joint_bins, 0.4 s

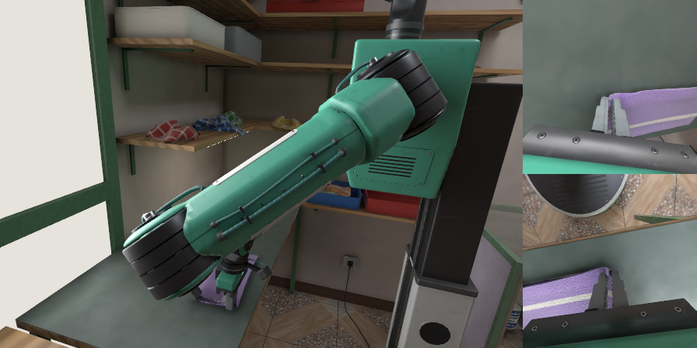R joints 34 -4 -83 78 30 -90 78, 385 150 820, 5 -6 -100, -3 100 -6, 7. L joints 51 36 -90 83 85 -60 -138, 495 151 819, -23 -31 -92, 3 -95 31, 6. Torso joints 826. Base. Camera 128 764 1387, 28 -92 -28, -95 -31 5

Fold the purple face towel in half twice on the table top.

129 127 129 130 128 126 128 30 129 130 129 129 128 128 128 13 128 128 128 128
